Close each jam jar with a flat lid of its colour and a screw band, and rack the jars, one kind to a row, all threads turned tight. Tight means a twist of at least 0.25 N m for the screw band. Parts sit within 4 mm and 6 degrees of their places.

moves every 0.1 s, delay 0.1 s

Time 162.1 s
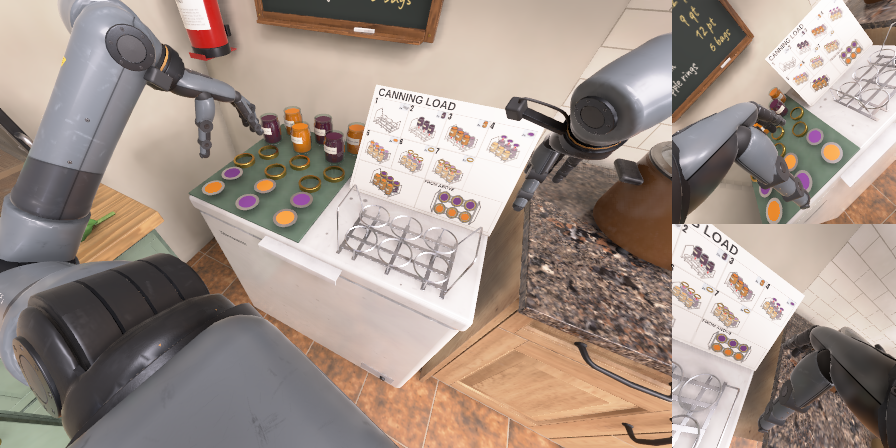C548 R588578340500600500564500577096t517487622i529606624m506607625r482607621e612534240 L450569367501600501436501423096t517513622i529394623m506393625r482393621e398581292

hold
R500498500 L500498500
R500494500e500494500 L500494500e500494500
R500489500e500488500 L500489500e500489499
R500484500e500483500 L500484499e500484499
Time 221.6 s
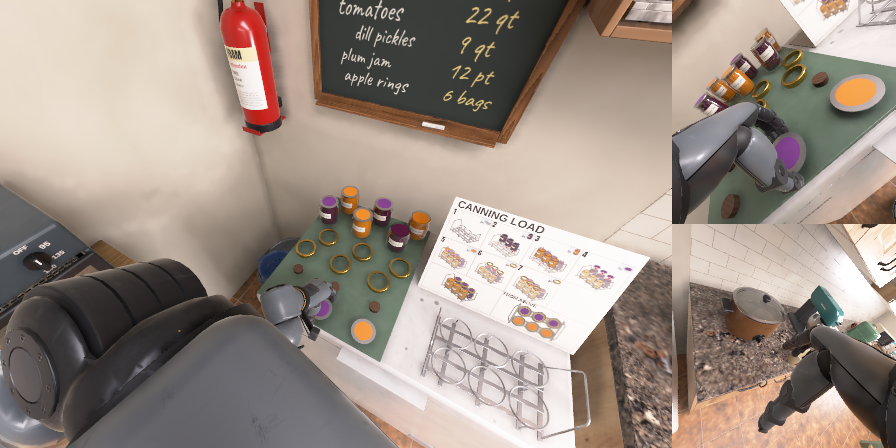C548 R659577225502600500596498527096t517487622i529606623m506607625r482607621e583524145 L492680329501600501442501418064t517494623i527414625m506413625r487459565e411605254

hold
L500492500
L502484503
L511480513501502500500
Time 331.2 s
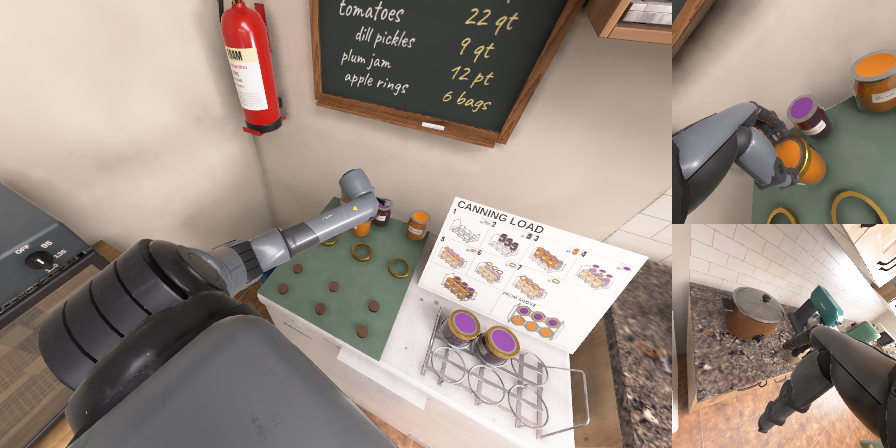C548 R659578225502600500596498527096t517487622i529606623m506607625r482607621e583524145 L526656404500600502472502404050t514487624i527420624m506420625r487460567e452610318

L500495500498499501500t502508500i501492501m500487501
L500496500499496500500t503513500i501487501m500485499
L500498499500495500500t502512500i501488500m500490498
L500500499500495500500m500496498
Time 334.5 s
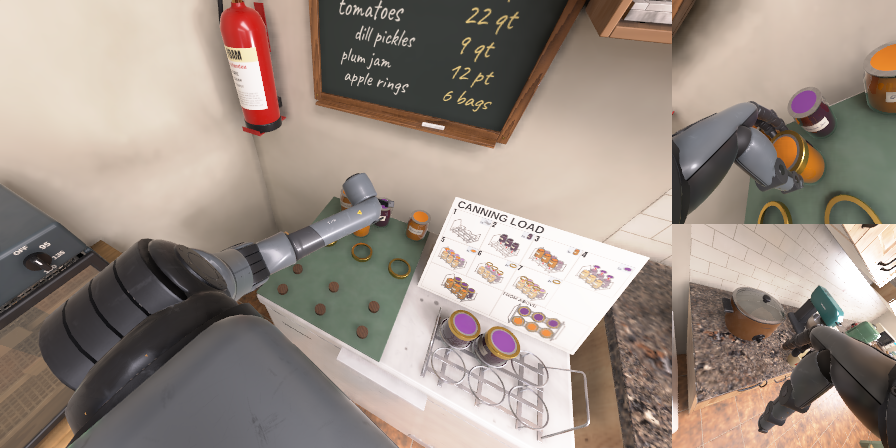C548 R659578225502600500596498527096t517487622i529606623m506607625r482607621e583524145 L525661405500600500483500401065t516494624i527413625m506412624r487460563e455612317

Lr500500497
hold
Lr500499497
hold
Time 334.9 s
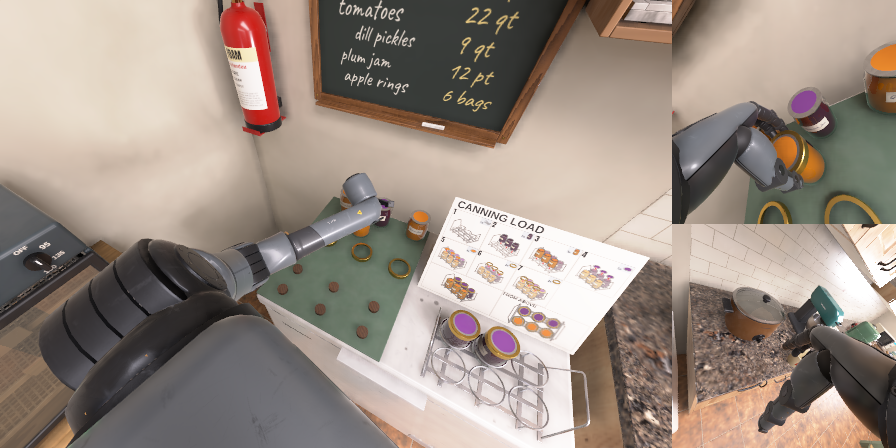C548 R659578225502600500596498527096t517487622i529606623m506607625r482607621e583524145 L525661405500600500483500401065t516494624i527413625m506412624r487459559e456612317

hold
L500491499r500499498
L501482495500502500500
L508475482500506499500
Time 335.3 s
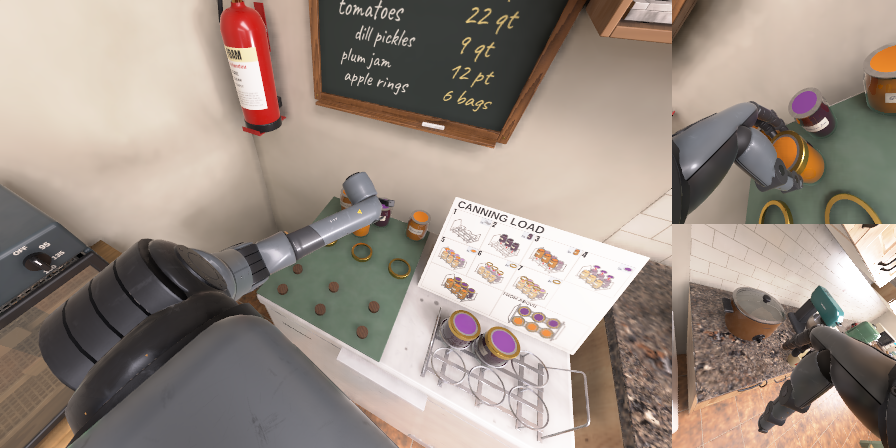C548 R659578225502600500596498527096t517487622i529606623m506607625r482607621e583524145 L525657404500600500482500402065t516494624i527413625m506412624r487458557e454612317

L514472467500511499500e485500496
L518473456500513500500e484501494
L519476451500515500500e487502493
L519479450499515500500e489503493
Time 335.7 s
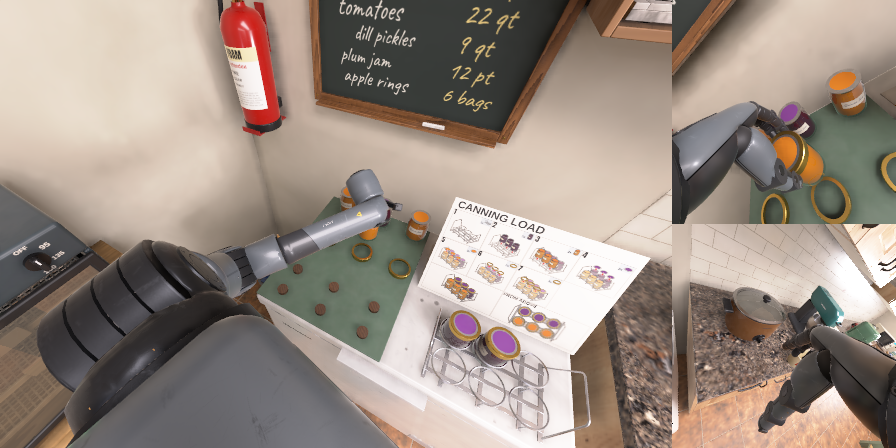C548 R659578225502600500596498527096t517487622i529606623m506607625r482607621e583524145 L532647387500600501464501407065t516494624i527413625m506412624r487458556e448612314

L520480451499516500500
L521481450499516500500
L520480450499516500500t504467495r500499500
L520480449499516500500
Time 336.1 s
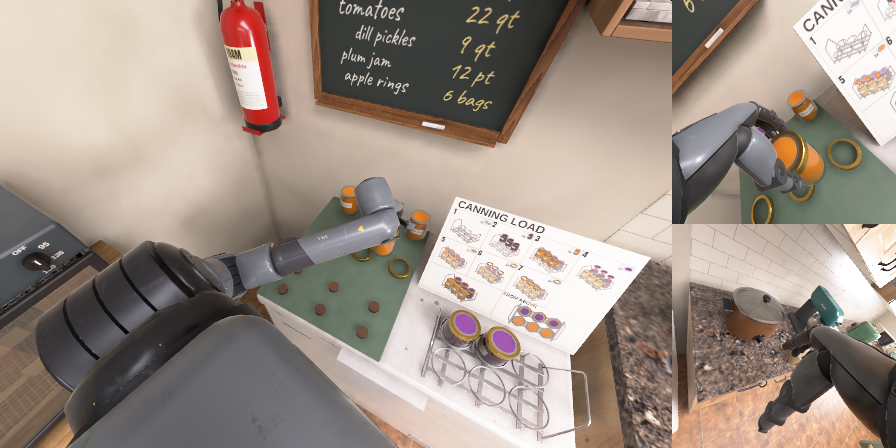C548 R659577225502600500596498527096t517487622i529606623m506607625r482607621e583524145 L541639365500600500443500418065t516494624i527413625m506412624r486458556e445613311

L521481449499516500500
L521481449500515499500
L521480450500515499500
L520481450499516500500
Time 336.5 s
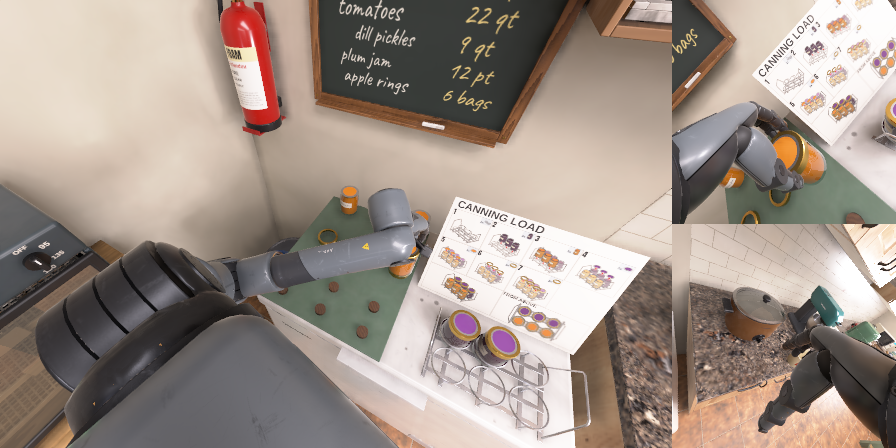C548 R659577225502600500596498527096t517487622i529606623m506607625r482607621e583524145 L550632343501600500426501433065t516494624i527413625m506412624r486457556e448615311

L520481450499516500500e514499506
L520481450500516500500
L520481450500516500500
L520484449499515500500
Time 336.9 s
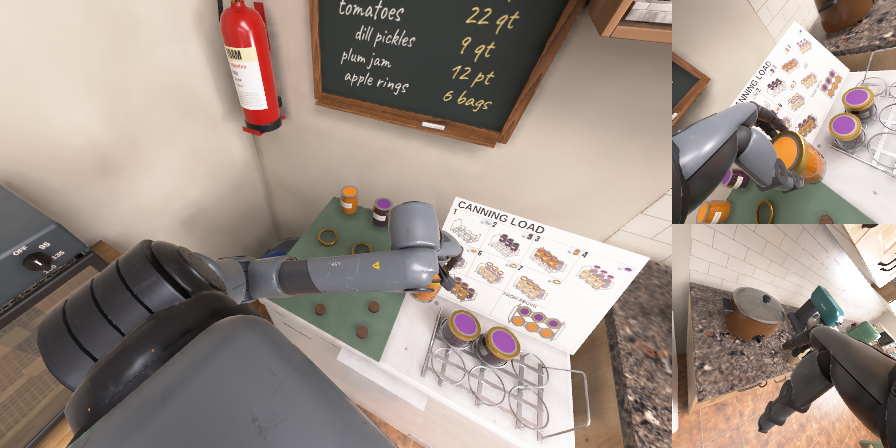C548 R659578225502600500596498527096t517487622i529606623m506607625r482607621e583524145 L559624322500600500412500453065t516494624i527413625m506412624r486457556e455615313

L521487449499516500500
L521496449500516500500
L519506451500515499500
L515523459499513499500
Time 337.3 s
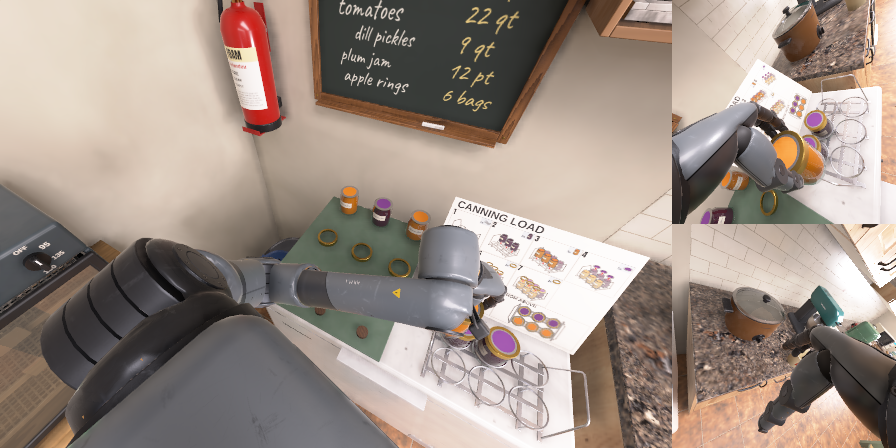C548 R659578225502600500596498527096t517487622i529606623m506607625r482607621e582524145 L568623300500600500403500474065t517494624i527413625m506412624r486457556e466616312

L511537469499510500500
L506543482499505500500
L502542492500502499500
L500534498
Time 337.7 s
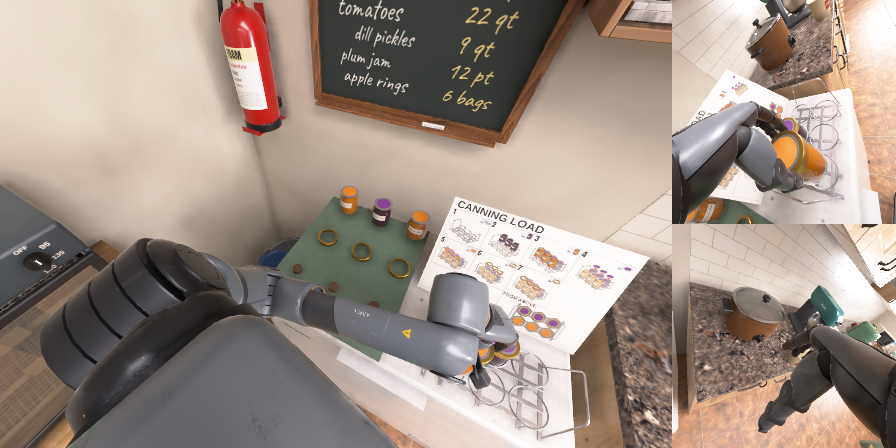C548 R659578225502600500596498527096t517487622i529606623m506607625r482607621e583524145 L572641290500600500401500484065t517494624i527413625m506412624r486457556e464619308

L499523500
L499511501
L499503500
hold
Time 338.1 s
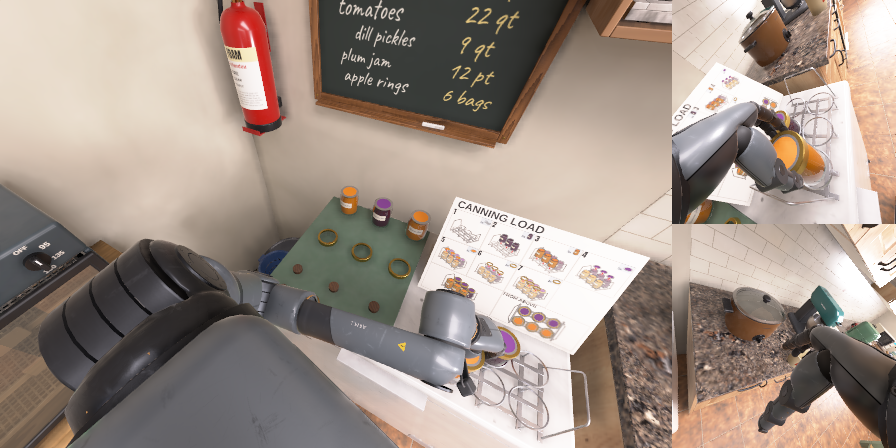C548 R659578225502600500596498527096t517487622i529606623m506607625r482607621e583524145 L571647290501600500401501484065t517494624i527413625m506412624r486457556e461619307

hold
hold
hold
L500504500
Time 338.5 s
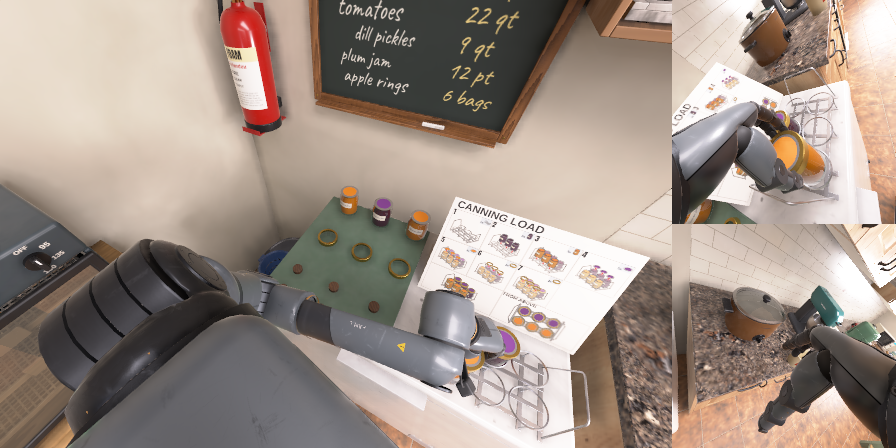C548 R659578225502600500596498527096t517487622i529606623m506607625r482607621e583524145 L571648290501600500401501484065t517494624i527413625m506412624r486457556e461619306

L500509500
L500513500
L499514500
L499514499
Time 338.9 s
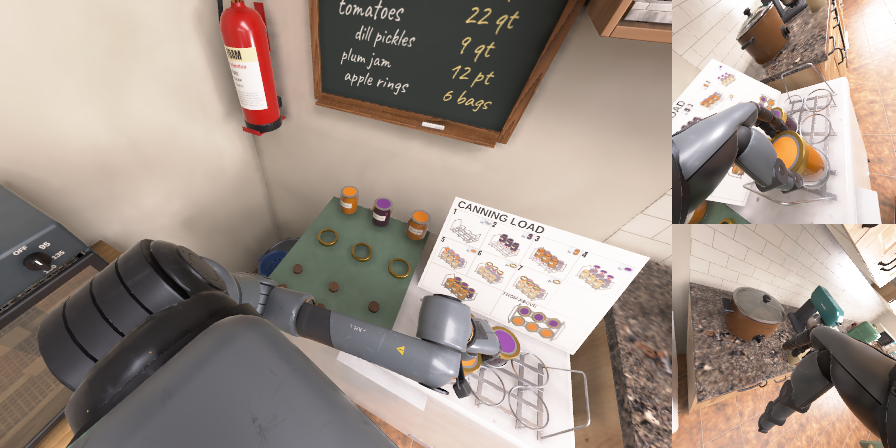C548 R659578225502600500596498527096t517487622i529606623m506607625r482607621e583524145 L571653290500600500401500484065t517494624i527413625m506412624r486457556e460620305

L500514500500500500500
L500513499
L499511499
L499508499
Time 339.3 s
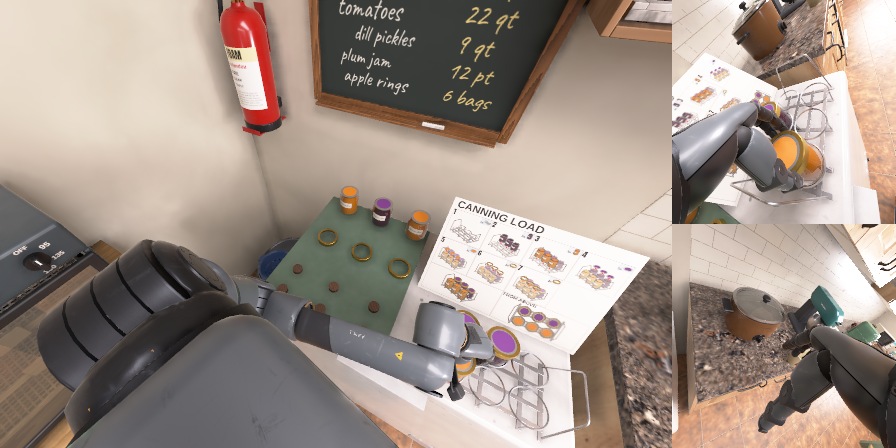C548 R659578225502600500596498527096t517487622i529606623m506607625r482607621e583524145 L572660290500600500401500484065t517494624i527413625m506412624r486457556e459621304

L499505500
L500502500
hold
hold
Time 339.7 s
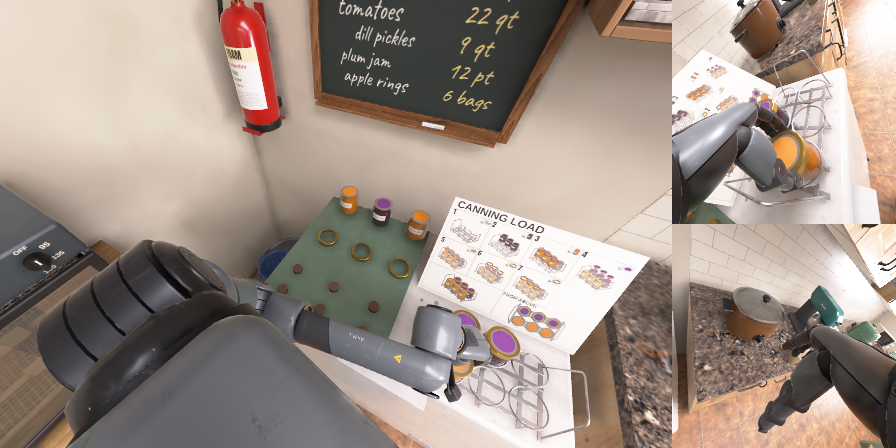C548 R659578225502600500596498527096t517487622i529606623m506607625r482607621e583524145 L572662290501600500401501484065t517494624i527413625m506412624r486457556e459621304

hold
L499500500
L499501500
L499501500
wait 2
L500502500t501483499i499509500m500509499
L500501500t500499500i500500501m500501500
Lt500501500i500499500m500499500
L499501500500501501500t500501500i500498500m500498500
Lt500501500m500498500
L500500500500500500500t500502500i500498500m500498500
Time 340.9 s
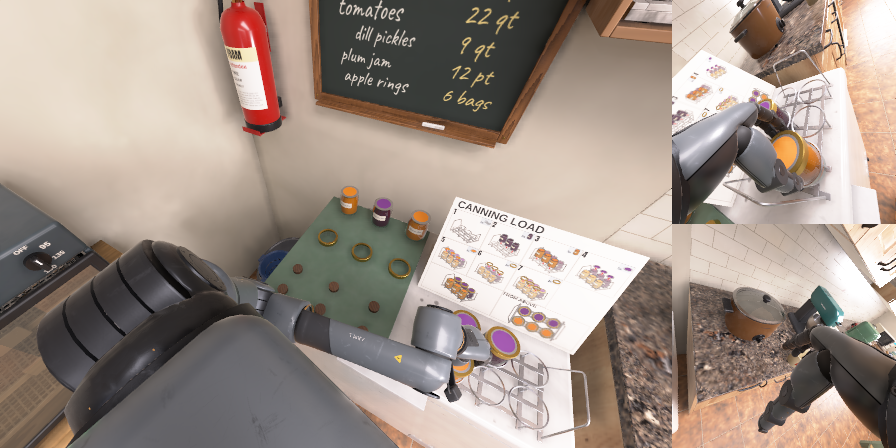C548 R659578225502600500596498527096t517487622i529606623m506607625r482607621e583524145 L572662290500600500401500485070t516497624i527411625m506410624r486457556e459621304

L500500500t500504500i500496500m500496500r500502504
Lt501503500m500497500r500503506
Lt501501500i500498500m500499500r500503507
Lr500501506
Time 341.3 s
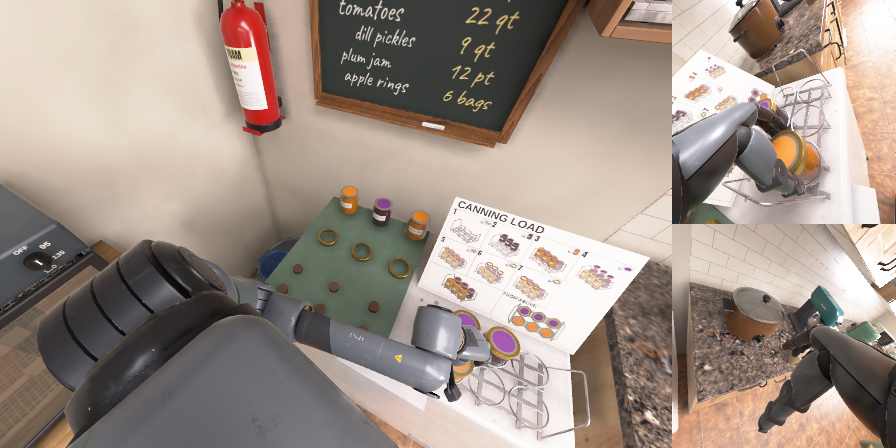C548 R659578225502600500596498527096t517487622i529606623m506607625r482607621e583524145 L572662290500600500401500484077t517500624i528407625m506407624r487460562e459621304

L500498500r500500504
L500492500
L500484500r500500501
L500474500r500500501
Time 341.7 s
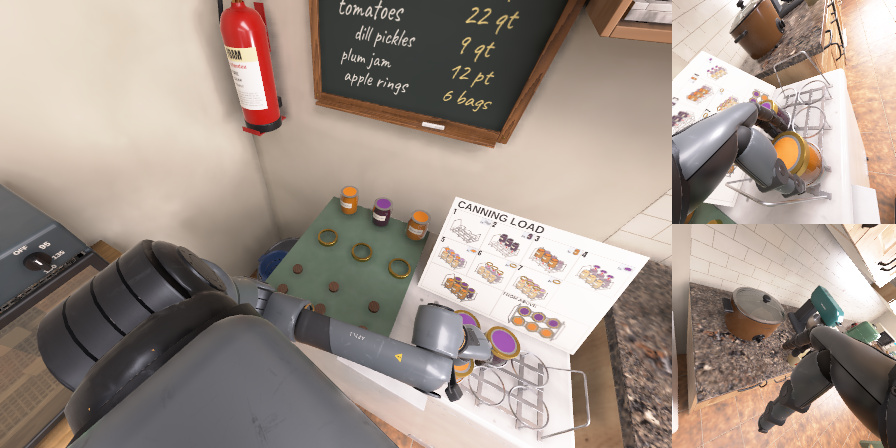C548 R659578225502600500596498527096t517487622i529606623m506607625r482607621e583524145 L572657290500600500401500484076t517500624i528407625m506407624r487460566e460620304

L499465502500499500500e505495510
L495459511500496500500
L489460522500492501500t500503500i500497500m500497500
L482479534500487501500t500504500i500496500m500496500
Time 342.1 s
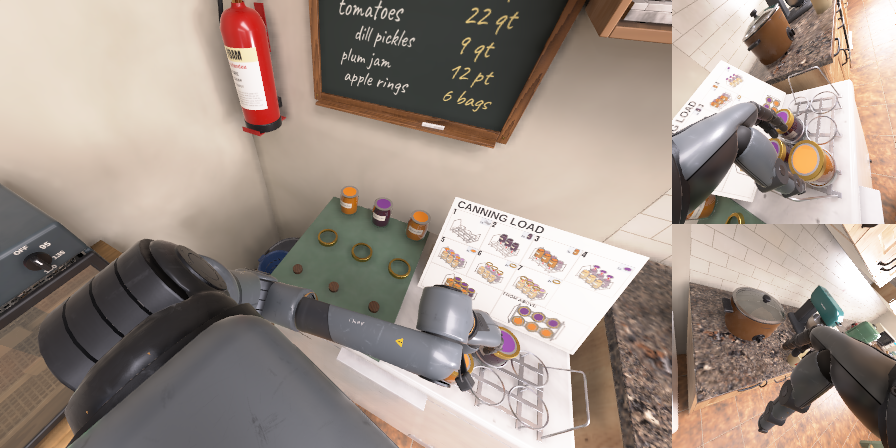C548 R659578225502600500596498527096t517487622i529606623m506607625r482607621e583524145 L569642295500600500402500478077t517500624i528407625m506407624r487460567e460618308

L477500544500484500500
L474513548500482500500
L474517548500482500500
L474520547500482501500
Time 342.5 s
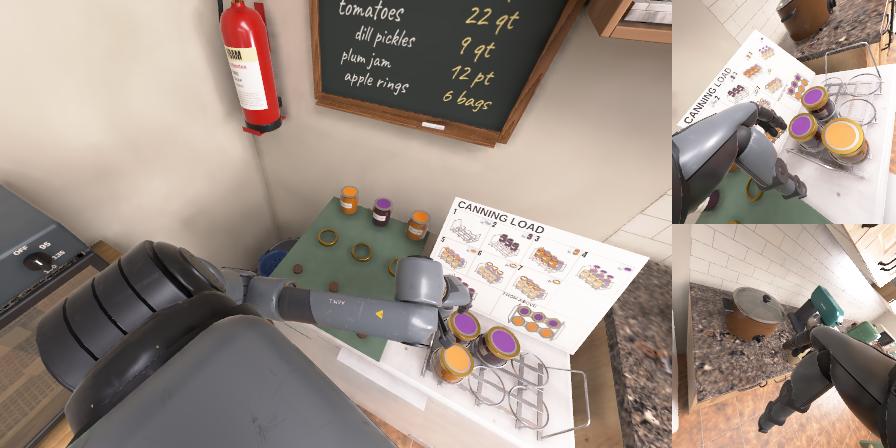C548 R659578225502600500596498527096t517487622i529606623m506607625r482607621e583524145 L559645315501600499411500454084t517504623i528403625m506403624r487460567e449617307

L475520547501482501500
L476520547501482500500
L475520547500482500500
L475519547500483500500e488497498
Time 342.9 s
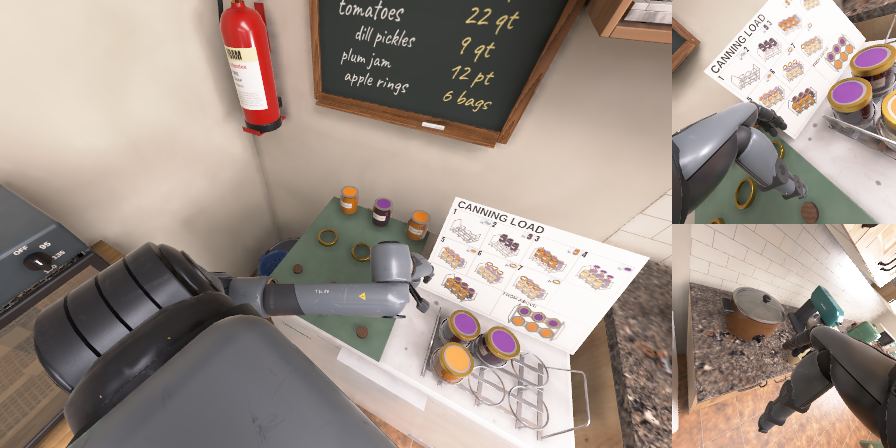C548 R659578225502600500596498527096t517487622i529606623m506607625r482607621e583524145 L548654336500600499427500432084t517504623i528403625m506403624r487460567e441616304

L475519547501483500500e492497500
L475519547501482501500
L475519547501482501500
L476519546501483500500
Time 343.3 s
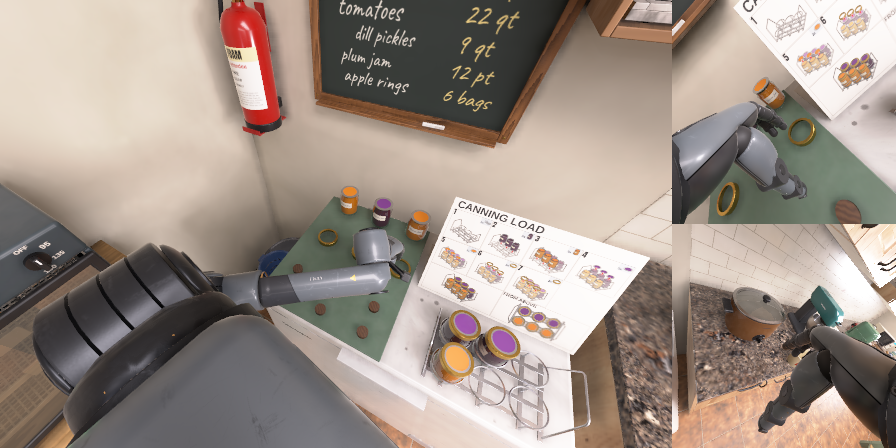C548 R659578225502600500596498527096t517487622i529606623m506607625r482607621e583524145 L537662356500600499448499415084t517504623i528403625m506403624r487460567e439616304

L476519546501483500500
L477517542500484500500
L480515537500486500500
L486511528501489500500e506499506
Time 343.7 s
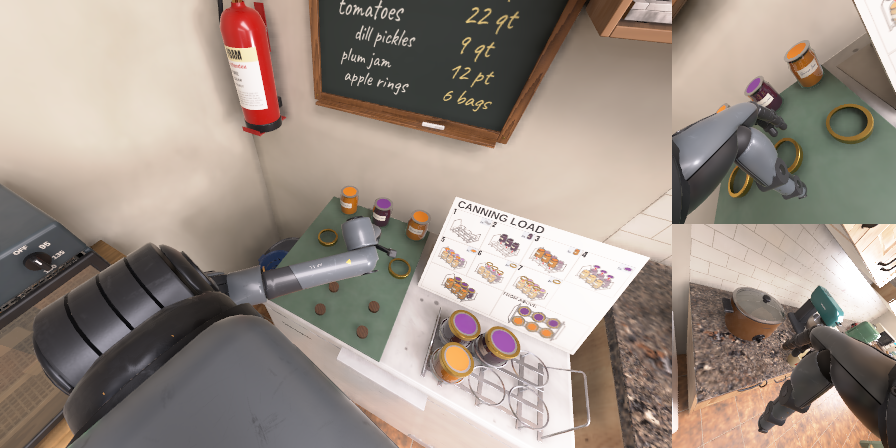C548 R659578225502600500596498527096t517487622i529606623m506607625r482607621e583524145 L526670375500600499469499405084t517504623i528403625m506403624r487460567e441616305

L492507517501493500500
L496503508
hold
hold
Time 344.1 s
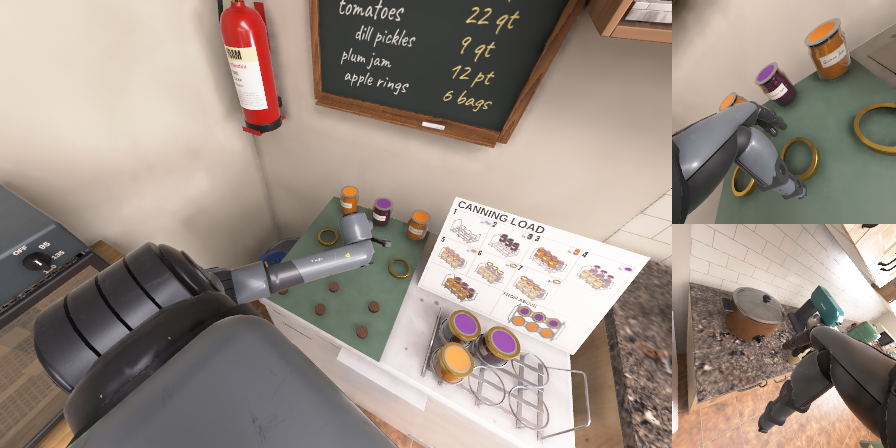C548 R659578225502600500596498527096t517487622i529606623m506607625r482607621e583524145 L524671380500600499475500403084t517504623i528403625m506403624r487460567e442616306

hold
L501505499
L501511500
L502516500
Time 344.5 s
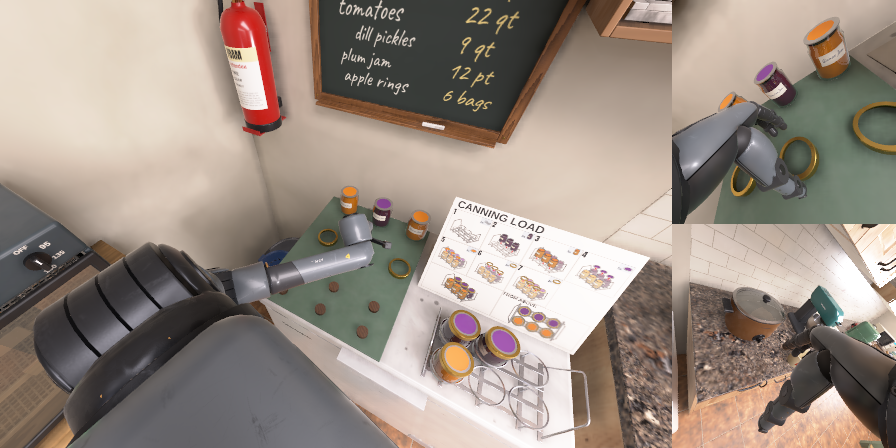C548 R659578225502600500596498527096t517487622i529606623m506607625r482607621e583524145 L524674380500600500475500403084t517504623i528403625m506403624r487460567e443616306

L502518500501500501500
L501515499
L500511499
hold
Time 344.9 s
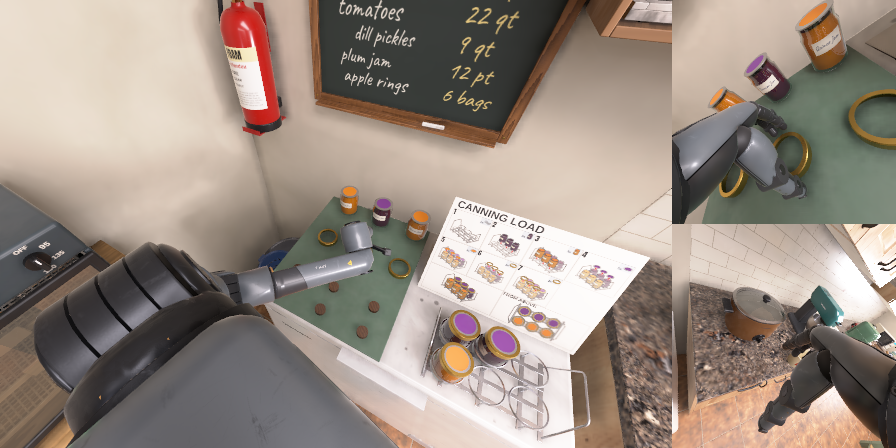C548 R659578225502600500596498527096t517487622i529606623m506607625r482607621e583524145 L525680380499600500475500403084t517504623i528403625m506403624r487460567e445617305

hold
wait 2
Lt500495500i500504500m500505500
L500500500500499500500
L500500500500500500500t500495500i500504500m500505500
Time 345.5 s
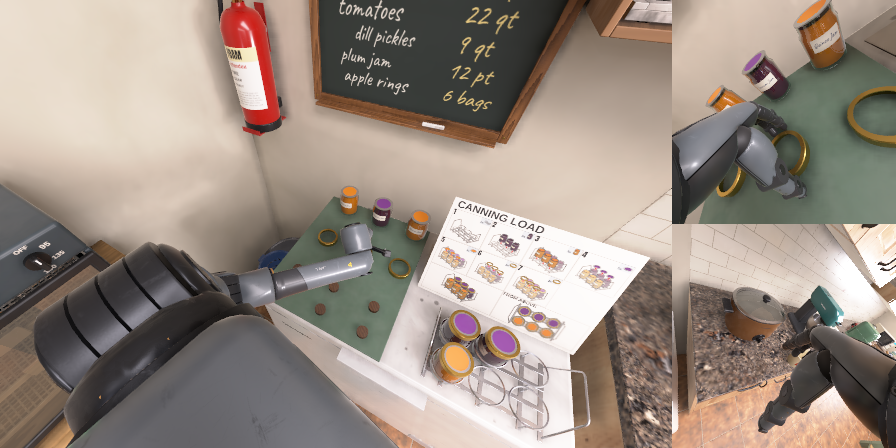C548 R659578225502600500596498527096t517487622i529606623m506607625r482607621e583524145 L525681380499600500475500403079t517501624i528405625m506406624r487460567e445618305

Lt500495500i500504500m500505500
Lt500495500i500504500m500505500
Lt500495500i500504500m500505500
Lt499500500i500504500m500501500
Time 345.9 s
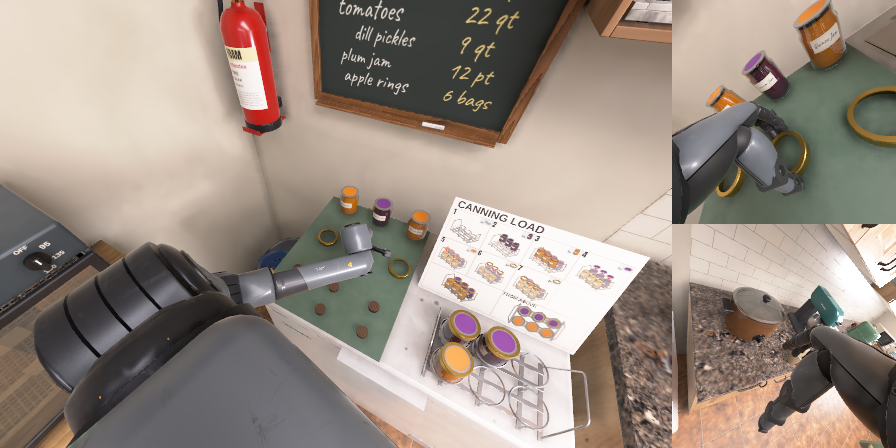C548 R659578225502600500596498527096t517487622i529606623m506607625r482607621e583524145 L525681380499600500475500403069t517496624i527410625m506411624r487460567e445618305

Lt500501500i500504500
Lt500496500i500501500m500502500
Lt501488500i500501500m500504500r500500498
Lt501483500i500504500m500507499r500500497
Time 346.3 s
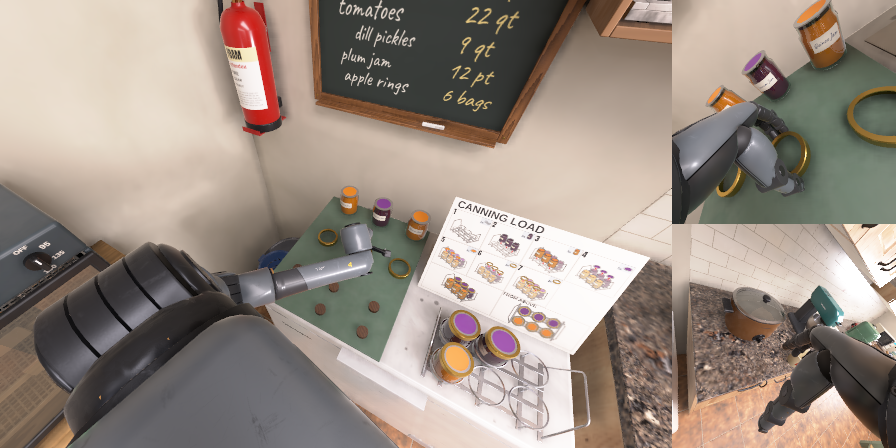C548 R659578225502600500596498527096t517487622i529606623m506607625r482607621e583524145 L525681380499600500475500403068t517497623i527412625m506411625r487460567e445618305

Lt501484500i500506500m500508499
L500499501t500484500i499508500m500509499r500500497
L500493502500499500500r500500497
L501485504500497500500
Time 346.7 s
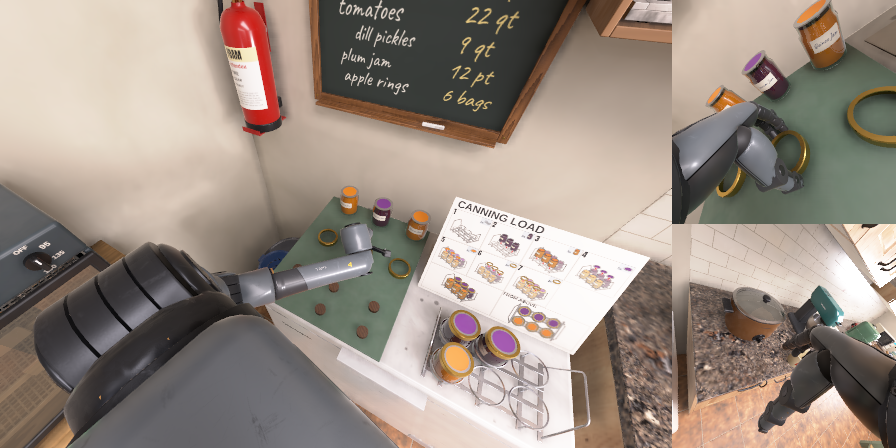C548 R659578225502600500596498527096t517487622i529606623m506607625r482607621e583524145 L525680380499600500475500403066t517494624i527412625m506411624r487460563e445617305

L505476513500491500500t501485499m500509499r500500497
L509470524500485500500
L511465532500480500500
L513463535500478500500r500499498e537491523
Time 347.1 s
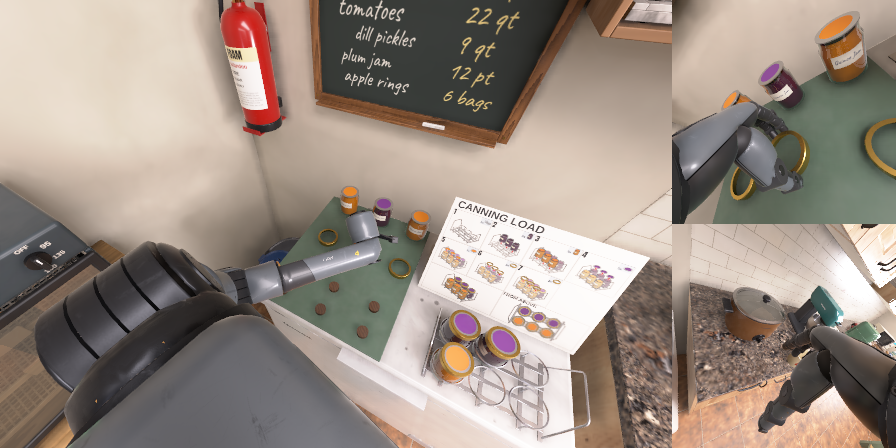C548 R659577225502600500596498527096t517487622i529606623m506607625r482607621e583524145 L527669387500600500492500400066t517494624i527412625m506411624r487460560e454617310

L513462537500477500500
L513462537500476500500
L512465535501477501500t502485500r500499499
L511469533501479501500
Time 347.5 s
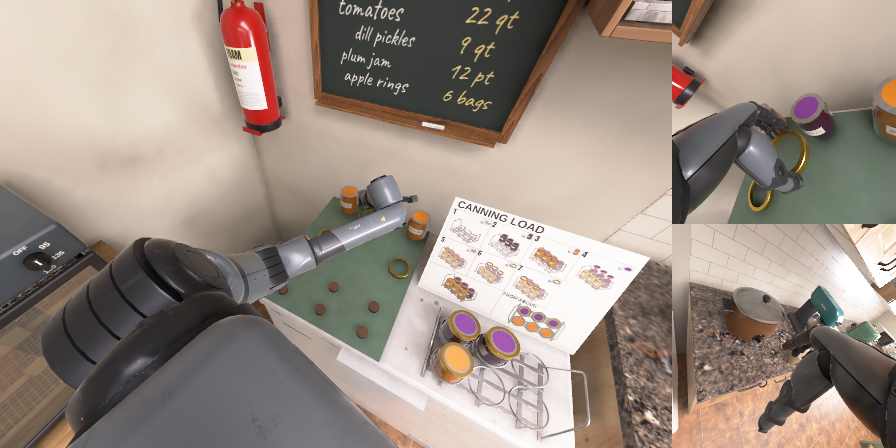C548 R659578225502600500596498527096t517487622i529606623m506607625r482607621e583524145 L533653403501600499527499404066t517494623i527412625m506411624r487459558e473609320

L508482524501484500500
L505493516501490500500r500499499
L502499508
L500499502500499500500
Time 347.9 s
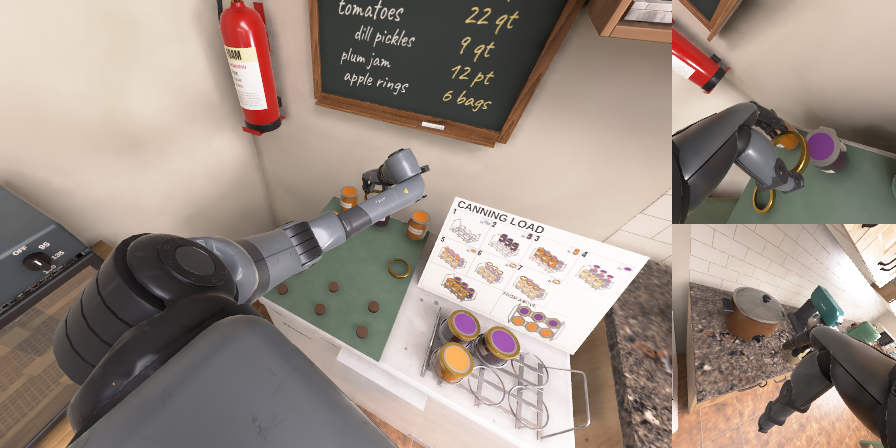C548 R659578225502600500596498527096t517487622i529606623m506607625r482607621e582524145 L536646412500600500547500412066t518494624i527412625m506412624r486458557e483602325

hold
L500500500
hold
L501501501
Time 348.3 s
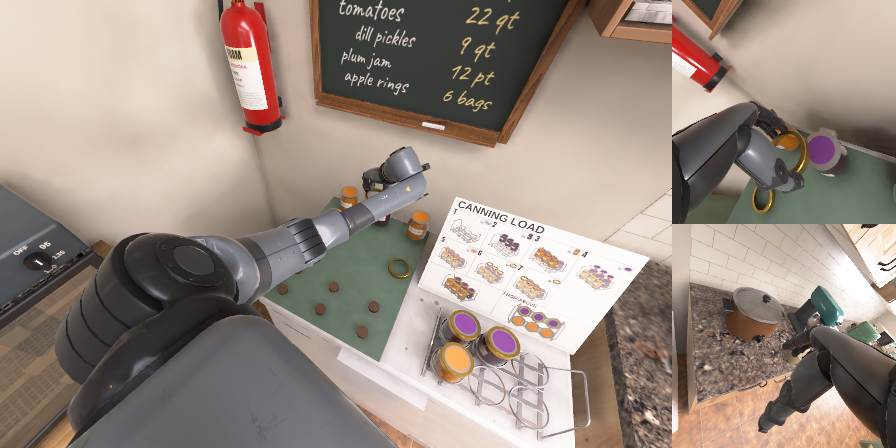C548 R659578225502600500596498527096t517487622i529606623m506607625r482607621e583524145 L536646413500600500547499412066t518494624i527412625m506412624r486457556e484602325

L505503502
L511506505
L518511508501500500500
L522514510
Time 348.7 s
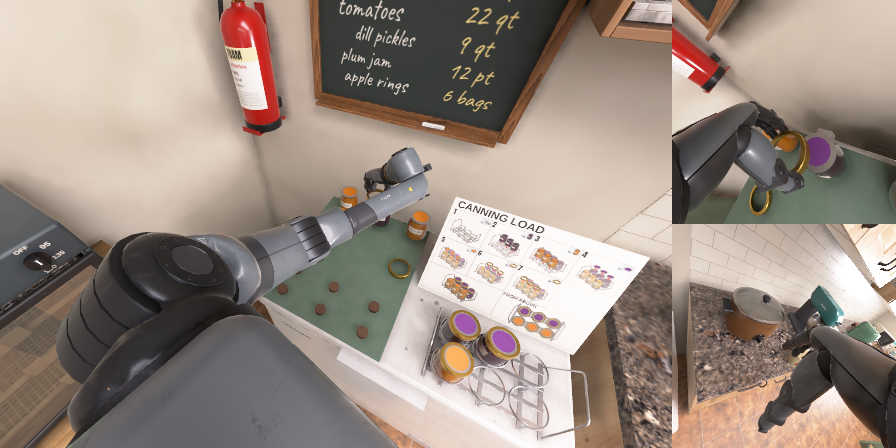C548 R659578225502600500596498527096t517487622i529606623m506607625r482607621e583524145 L539649414500600500547500412066t518494624i527412625m506412624r486457556e490599326

L515516508
L508517504
L503515501
L500510500
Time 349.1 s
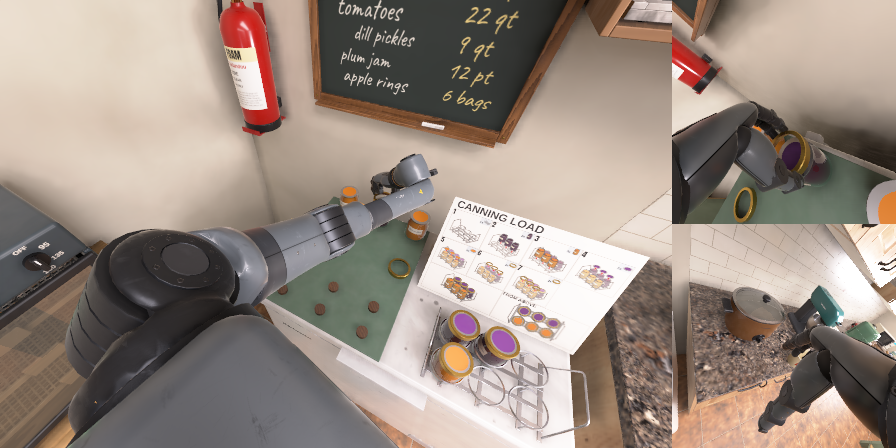C548 R659578225502600500596498527096t517487622i529606623m506607625r482607621e582524145 L545657417500600500547500412066t518494624i527412625m506412624r486457556e499593325

L499506500
Lt500484499
hold
hold
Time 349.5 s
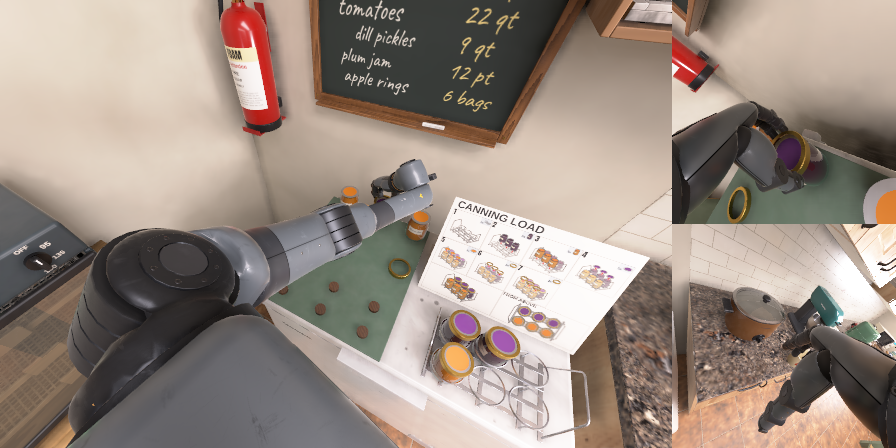C548 R659578225502600500596498527096t517487622i529606623m506607625r482607621e583524145 L545658417500600500547500412066t517494624i527412625m506412624r486457556e500592325

L500504500t501480499i499509500m500510499
L500508500500503500500t502470497i499514500m500516498r500500501
L500508500500513500500t503465495i499516499m500518497
L499509500500524500500t503465494i499517499
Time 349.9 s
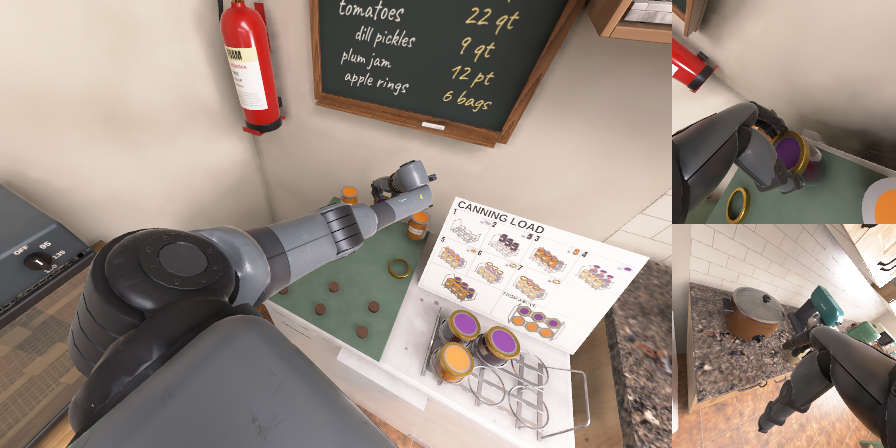C548 R659578225502600501596498527096t517487622i529606623m506607625r482607621e583524146 L545659418500600501543500410065t516494624i527413625m506412624r486457557e498594326

L499509500499534500500r500500499
L499509499499539501500m500519497e456519503
L499510499499542501500
L498510500498543500500
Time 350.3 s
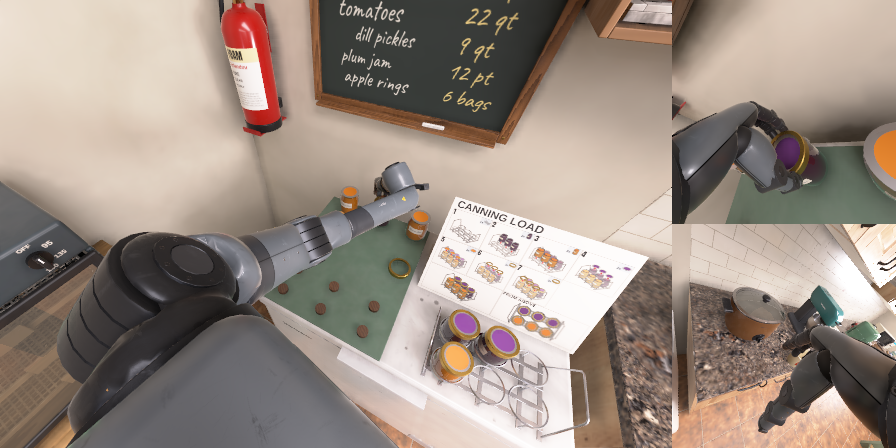C548 R659578225502600501596498527096t517487622i529606623m506607625r482607621e583524146 L546659418500600501493501400064t516493623i527413625m506412624r486457556e481602327

L498510500498542500500
L498510500499542500500t504465495m500518497
L498510500499542500500
L498511500498540501500
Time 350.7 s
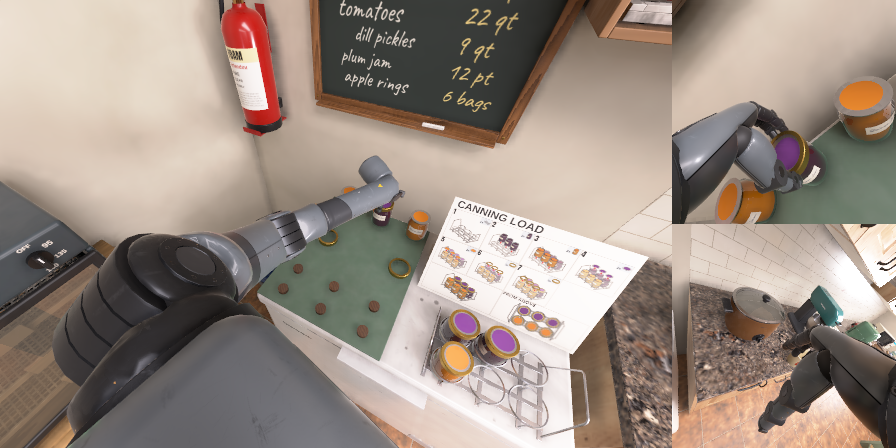C548 R659578225502600501596498527096t517487622i529606623m506607625r482607621e583524146 L545659418500600502435501424064t516494623i527413625m506412624r486457556e473598332

L498510501498534501500
L498510501498528501500
L498510500498525501500
L498509499499517500500
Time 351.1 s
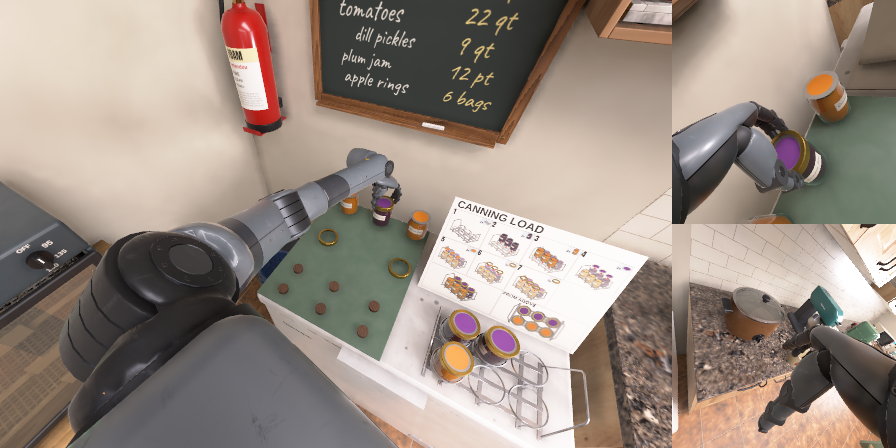C548 R659578225502600501596497527096t517487622i529606623m506607625r482607621e583524146 L545659418500600501407501463064t518494623i527413625m506413624r486457556e482588337

L498509499499507500500
hold
hold
L499504500
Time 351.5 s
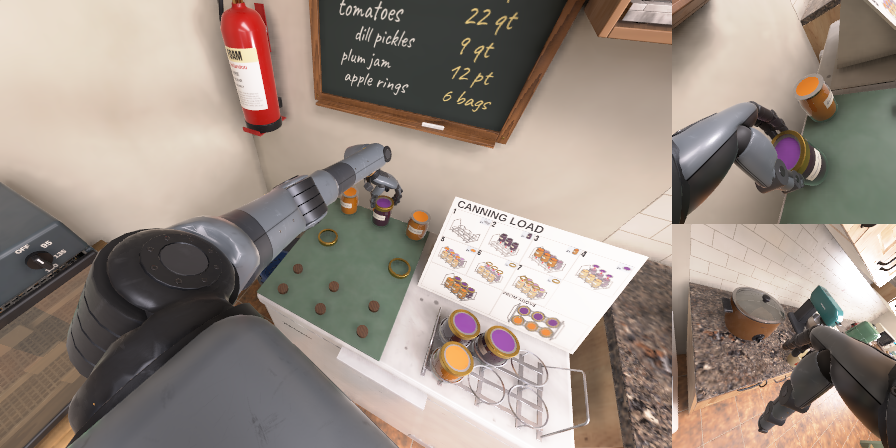C548 R659578225502600501596498527096t517487622i529606623m506607625r482607621e583524146 L545659418501600501404501473064t518494623i527413625m506413624r486457556e485586337

L499499500499499501500
L498495499499494501500
L496493497500488500500
L493493494501477500500
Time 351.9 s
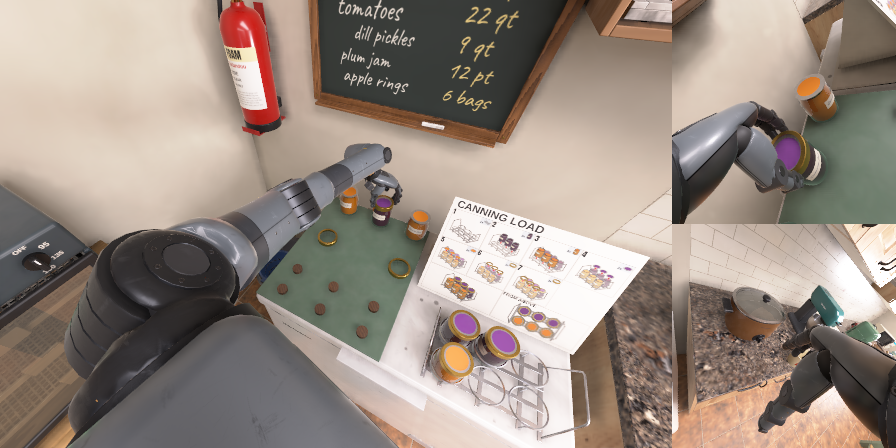C549 R659578225502600500596498527096t517487622i529606623m506607625r482607621e582524144 L544658416499600500406499467064t517494623i527413625m506412624r486457556e475591335

L491493492501467500500e464527485
L491495491501462499500e475526482
L492495492501461499500
L492496493501461499500
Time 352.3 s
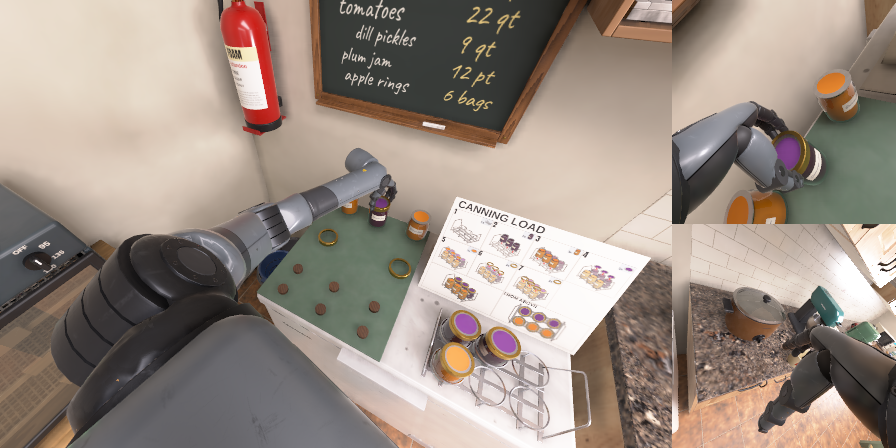C548 R659577225502600500596498527096t517487622i529606623m506607625r482607621e583524145 L540656414499600500433500426064t517494623i527413625m506412624r486457556e464602329

L491498494501461499500
L491499493500461500500
L491498492500461500500
L491498492501460501500
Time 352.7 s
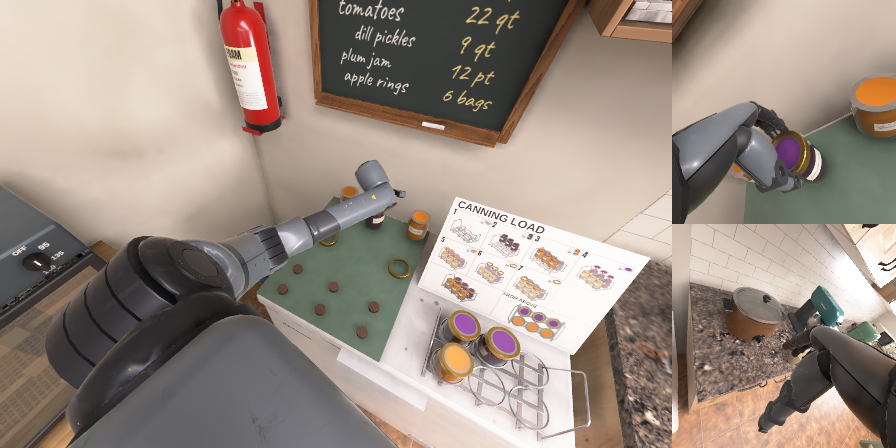C548 R659578225502600500596498527096t517487622i529606623m506607625r482607621e583524145 L536656411501600500485500401064t517494623i527413625m506412624r486457556e467608322

L490498493501460501500
L490498493500461501500
L490499493500461501500
L491499493500461501500
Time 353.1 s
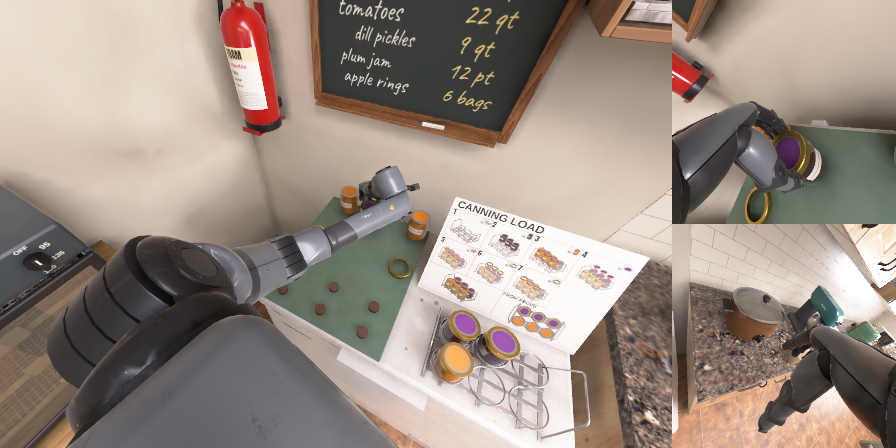C548 R659578225502600500596498527096t517487622i529606623m506607625r482607621e583524145 L531656408501600501543501410064t517494623i527413625m506412624r486457556e479609320

L491499492500461500500
L490498492500461500500
L490498492499463501500
L493500493499471501500
